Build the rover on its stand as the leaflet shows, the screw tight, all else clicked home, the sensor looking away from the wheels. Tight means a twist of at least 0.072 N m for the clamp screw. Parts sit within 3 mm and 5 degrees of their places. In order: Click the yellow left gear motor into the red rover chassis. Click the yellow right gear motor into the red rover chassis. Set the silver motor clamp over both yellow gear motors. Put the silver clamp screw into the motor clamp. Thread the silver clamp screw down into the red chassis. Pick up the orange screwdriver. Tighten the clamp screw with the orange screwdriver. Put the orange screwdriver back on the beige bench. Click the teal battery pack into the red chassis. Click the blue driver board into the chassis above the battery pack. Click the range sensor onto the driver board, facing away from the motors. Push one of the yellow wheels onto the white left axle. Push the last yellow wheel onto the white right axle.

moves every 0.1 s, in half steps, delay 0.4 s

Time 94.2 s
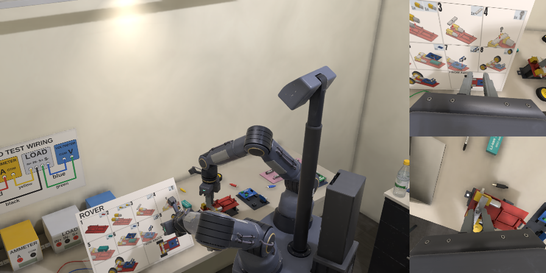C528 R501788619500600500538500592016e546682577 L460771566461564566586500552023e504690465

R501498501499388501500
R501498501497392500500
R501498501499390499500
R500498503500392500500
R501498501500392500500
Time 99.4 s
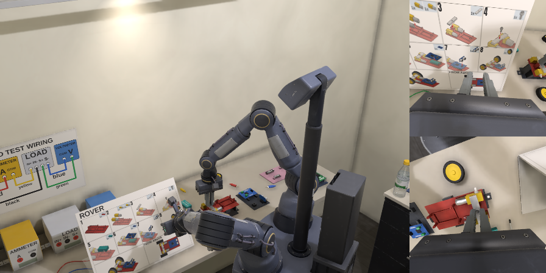C528 R501788620501600500402501480008e552673604 L460771566461564566586500552023e504690465

R504500499500608500500
R503500497500608500500e486520443
R503500497501608501500
R503500497501608501500
R503500497500608500500
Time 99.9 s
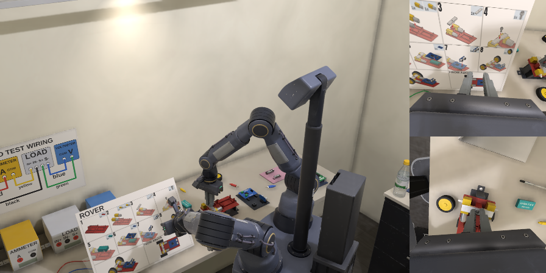C528 R501788620501600500432500573008e549676591 L460771566461564566586500552023e504690465

R501500499500604500508
R501500499500566500500
hold
hold
hold
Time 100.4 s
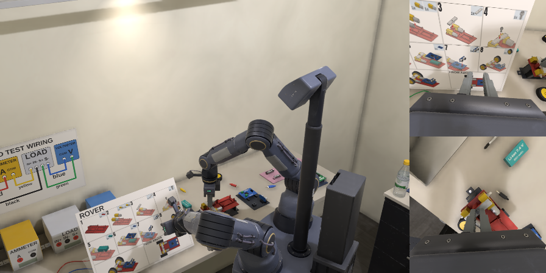C528 R501788620500600500515500599008e547681579 L460771566461564566586500552023e504690465

hold
hold
hold
hold
R504482501
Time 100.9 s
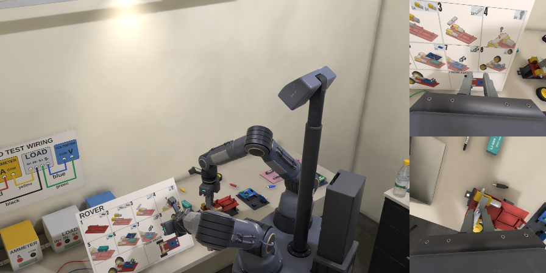C528 R501788619500600500543500590016e545683575 L460771566461564566586500552023e504690465

R504464501
R503456500
R503462500500494500500
R501476501500454500500
R501490501500412500500
R501498501500392500500
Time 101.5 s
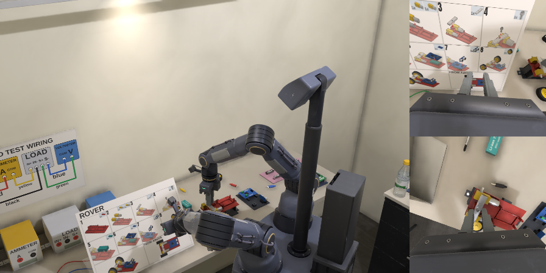C528 R501785619500600500543500590016e547681575 L460771566461564566586500552023e504690465

R503500500499390501500
R503500500499388501500
R503498500500388500500
R503498500500388500500
R503498500499388499500
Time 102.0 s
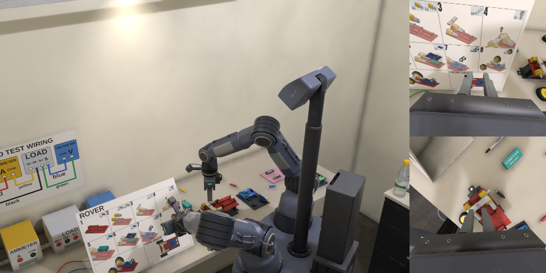C528 R501779620500600501490500600016e552676582 L460771566461564566586500552023e504690465

R501500501499386499500
R501500501500388500500
R503498500499390501500
R504494499499396501500e511494537
R503470500500434500500
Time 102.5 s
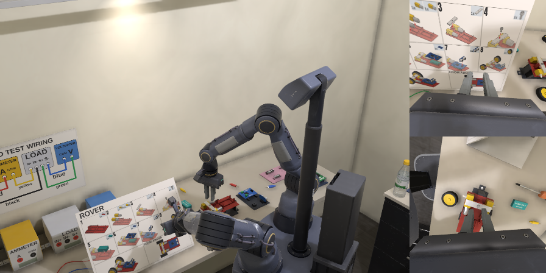C528 R501779619501600500405501532016e557670599 L460771566461564566586500552023e504690465

R503444500
R503430500
R503434500
R503458500
hold
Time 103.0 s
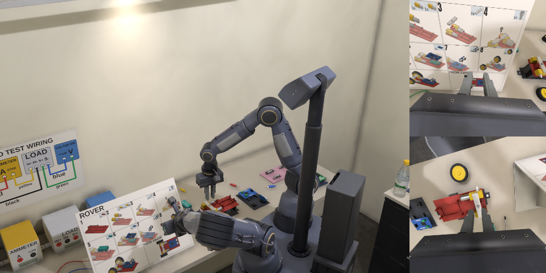C528 R501775619500600500412500453016e562668606 L460771566461564566586500552023e504690465

hold
hold
hold
R504498501
R501498501
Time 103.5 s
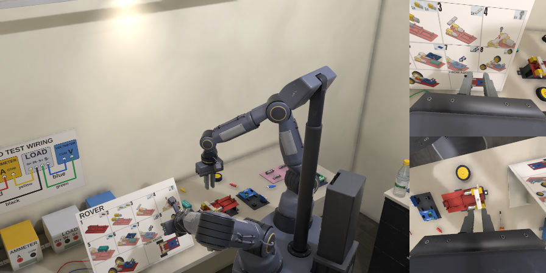C528 R501764619500600500411500454016e567666607 L460771566461564566586500552023e504690465

R500502500497502503500
R496508496492508506500
R490512493487516510500e499502524
R483516491482522513500e500504534
R477516491477530517500e501506541
R472514494474536520500e504506544
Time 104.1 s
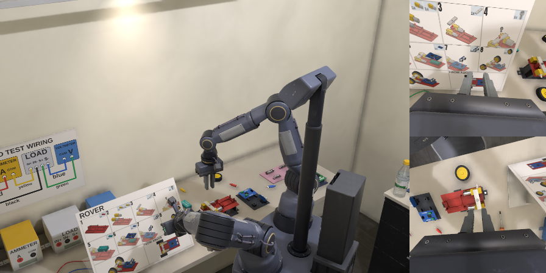C528 R501765619499600499411499455016e567666607 L460771566461564566586500552023e504690465

R467510499472544523500e508506551
R463504503469552523500e511508557
R462498513466558523500e517508557
R460492525465564524500e522510559
R465488538466568523500e527512558
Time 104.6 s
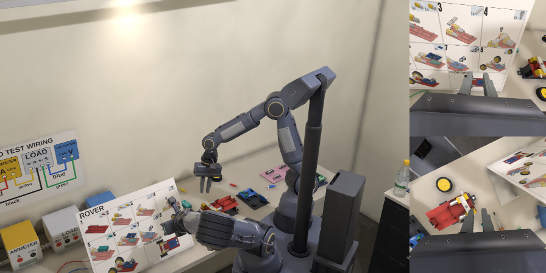C528 R494769617483597482404479482016e567667616 L460771566461564566586500552023e504690465

R467482552466572523500e532512555
R476480564467572521500e537510551
R487478575470572518500e539510545
R498480581470572515500e542510540
R508484582475568514500e541510533
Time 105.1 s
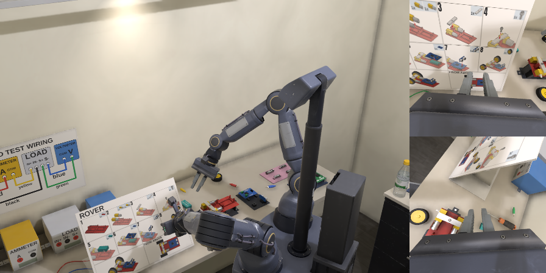C528 R483768625447581474422464551016e574670633 L460771566461564566586500551023e504690465

R517488579477562511500
R521490575479558510500
R527494569483552508500
R528496557486542506500
R527496547490536504500
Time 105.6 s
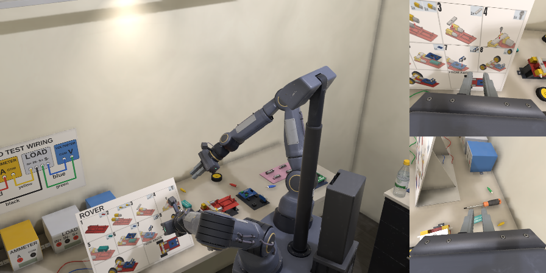C528 R482763646426568497475476594016e584672643 L461771566461564566586500551023e504690465

R521498533492526503500
R517500520496516501500
R508498509499508501500
R503498503
hold
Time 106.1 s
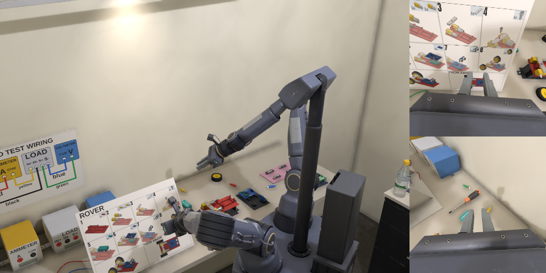C528 R488762660426565516511487599016e590673646 L461771566461564566586500552023e504690465

hold
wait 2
R493520487493512493534 L520484534497500503511
R483540477487526487500 L538470569494500503500
R472548477486532483500e419504487 L548466585494498503500
R468550484486534483500e418514494 L551468585494498503500
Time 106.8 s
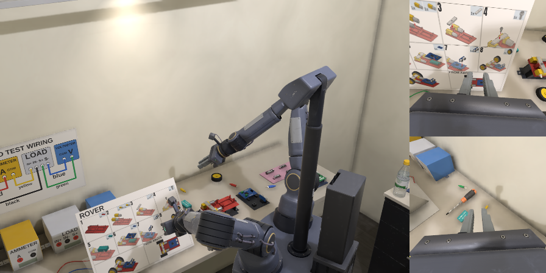C528 R489763662426565519516489598016e592673646 L461771566461564566586500552023e504690465

R460550489484532484500 L555472581494500503500
R452550491484532484500 L559476582496500504500
R445548498484534484500 L562482582497498506500
R436548501484534484500 L566490584500498506500e426518621
R428548507484532484500 L573502579506500506500e430530634
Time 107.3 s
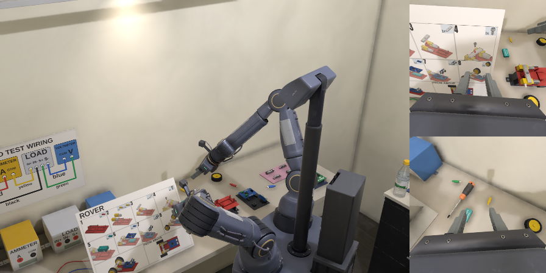C528 R481775657442577528541497591050e571676644 L472764586458566562585505552034e490687482

R421548514484532484500 L578516569510498504500e443538644
R414546518484532484500 L578532555514498506500e456548654
R411542521486530486500 L576544543518498504500e470560657
R415536522489526489500 L569552524520498503500e483568647
R425530524492522491500 L555552507518496504500e494568627
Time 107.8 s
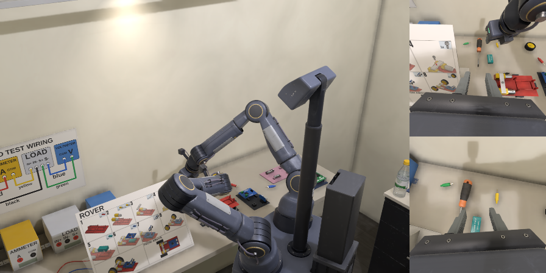C528 R463788659464588531567501575050e548692647 L489763607454563562583507555034e473692515

R441520520493518493500 L542544500514498503500e503562599
R470508510 L523524500508500500500
R493498504 L507506499503500500500
hold
hold
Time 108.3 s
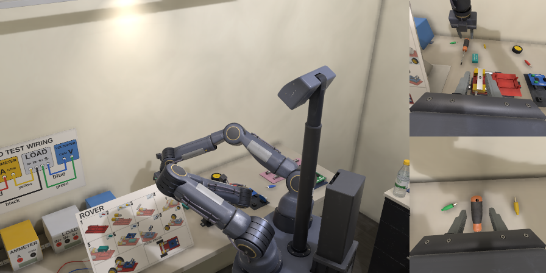C528 R443798664481594527581500559050e530713645 L504775613451552570582502557034e469705546

hold
R507526501499502501500 L494522508
R511552503500504503500 L490546516
R511558503 L491552511
R504538501 L499536504e493538516
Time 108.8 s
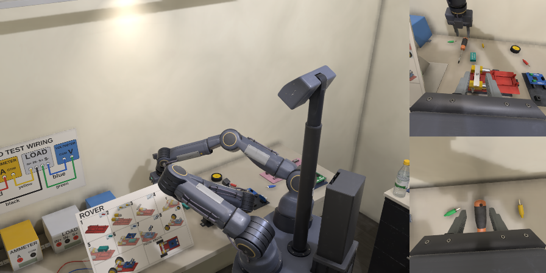C528 R441799665482595527582500557050e526719643 L506777613451550571582500557034e470710553

R503520497 L501518499
R501504499
hold
hold
hold
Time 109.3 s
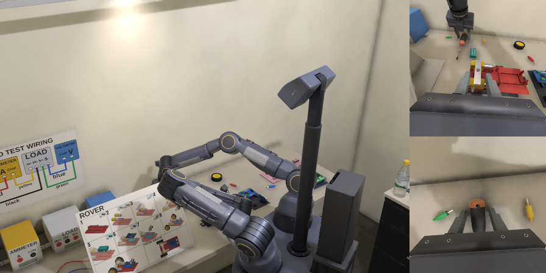C528 R442810665482595527583500556050e526723644 L504787616451550571582500557034e468717557

hold
hold
R500498497
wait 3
R504498499500500500460 L503500500500500500466
R503498500500500500460
R503498500500500500460
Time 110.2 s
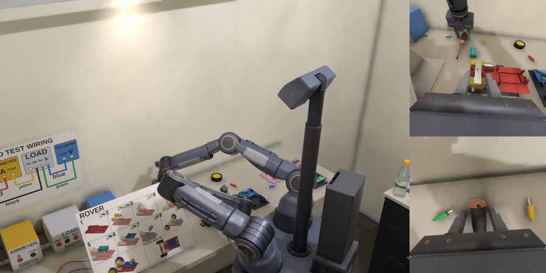C528 R442810665481595527583501556050e525724644 L504787615451550571582500557034e468718557

R501498499500500500460
R501498499500500500467
hold
R501488499
R501470499
R503450494499498504500
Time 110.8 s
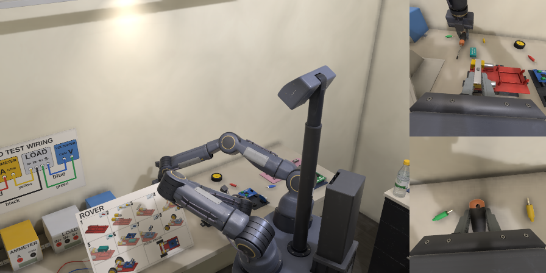C528 R442810665482595527583500556032e525724644 L504787616451550571582500557015e468719558

R506438492497496508500
R510436487494494517500
R511442480491490525500
R513450476490488530500
R514452472491486531500
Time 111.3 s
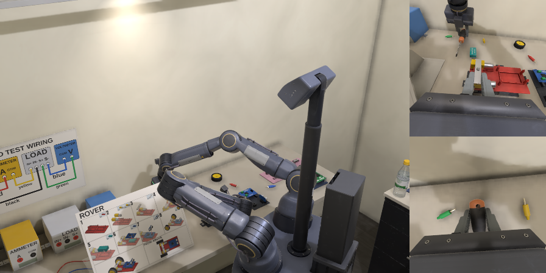C528 R442804665480594526583502556032e527720644 L504787616451550571582500557015e468719558

R516450473493484533500
R517450472493484533500
R518452473491484531500
R518452473494482531500
R518452473496482533500
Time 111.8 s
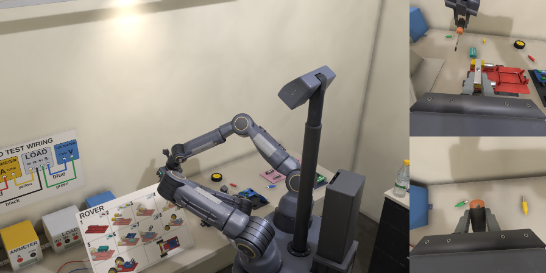C528 R445789659454587516573526564032e544701653 L504787616451550571582500557015e468719558

R518452470497482531500
R520454472497480531500
R518456470499478530500
R520460472500478528500
R521458470500478528500e532494513
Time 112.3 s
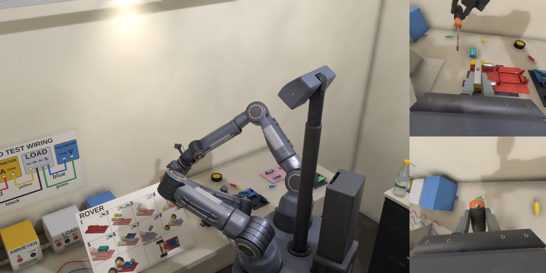C528 R449777653431572504553546571032e556693655 L504787616451550571582500557015e468719558

R523458469500476528500e537506526
R524460470500474528500e534510528
R526464469500472528500
R524464470500474525500
R523466472499474524500
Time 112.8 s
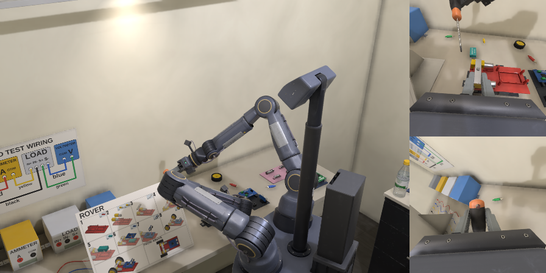C528 R455765645414549487521558578032e567687656 L504787616451550571582500557015e468719557

R523468472499472524500
R526472472500472523500
R527470473501472524500
R527472473500472523500
R528474472500470523500
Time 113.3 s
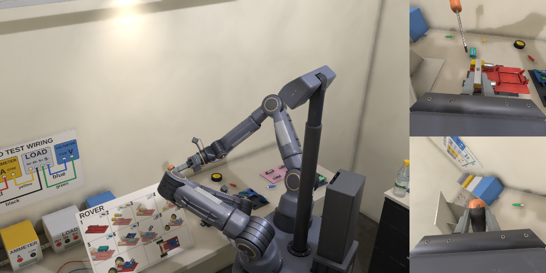C528 R460756638410529467490560580032e573688661 L504787616451550571582500557015e468719558

R530474473500470523500
R530474476499470521500
R528478477499470521500
R530478479499470521500
R530480479497470520500
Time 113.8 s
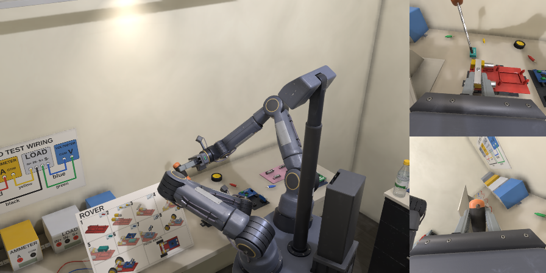C528 R468748631419509442454553571032e575692665 L504787616451550571582500557015e468719558

R530480479497470520500
R533480479497468520500
R534482480497468520500
R535484482497468520500
R534484486496468518500
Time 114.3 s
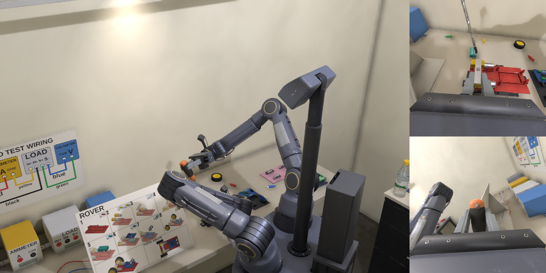C528 R475743626436496424430544556032e574696668 L504787616451550571582500557015e468719558

R534484486496468518500
R534486486496470518500
R533488487496470518500
R533490490494470517500
R534490492494468517500
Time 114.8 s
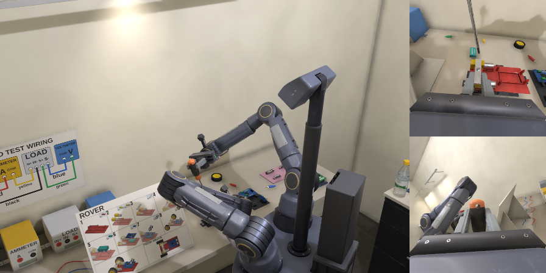C528 R485738621466483408409530528032e568704671 L504787616451550571582500557015e468719558

R535490493494470517500
R530492493496472516500
R527496493496476513500
R527500493496476513500e480528503
R528506494494476514500e483540508
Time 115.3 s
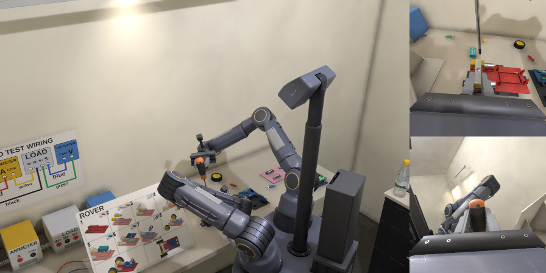C528 R493736619496475403401514500032e562710672 L504787616451550571582500557015e468719558

R523518497497480511500e484544510
R513530499497490506500
R506528497
R503514497500500500500
hold
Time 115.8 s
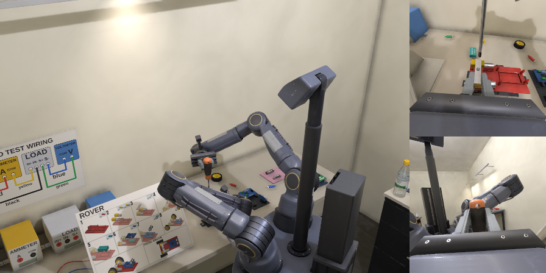C528 R500736618519473406402503479032e558716672 L504787616451550571582500557015e468719558

hold
R500498497
hold
L500498497
R500498497
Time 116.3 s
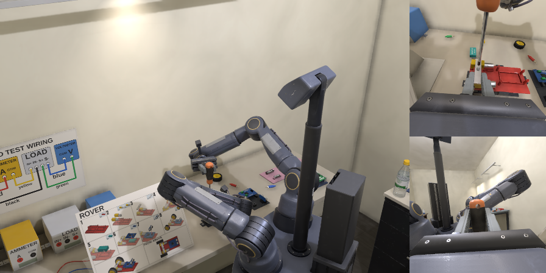C528 R502741618524472407403500475032e557721673 L504787616451550571582500557015e468719558

L500500497
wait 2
R501508499
R503516497
R503516497
R501512499
R501510499503500500500
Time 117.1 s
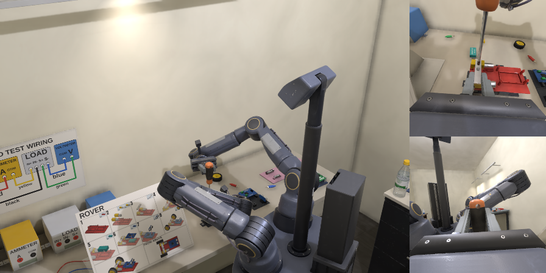C528 R501741618524472407403500475032e557721673 L504787616451550571582500557015e468718557

R500508497
R500508497
hold
hold
R500508497501516501500
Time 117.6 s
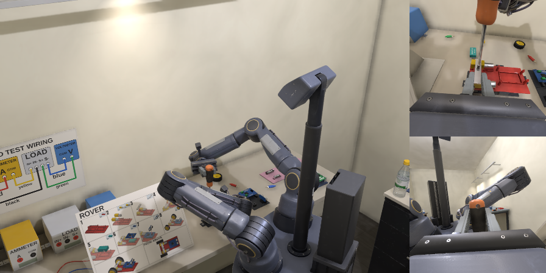C528 R502745618524472407403500475032e556723673 L504787616451550571582500557015e468718557

R500508497503532500500
R499508499503540500500
R497508497503540500500
R496508499504540499500
R497508500504540499500
R497508500504540499500
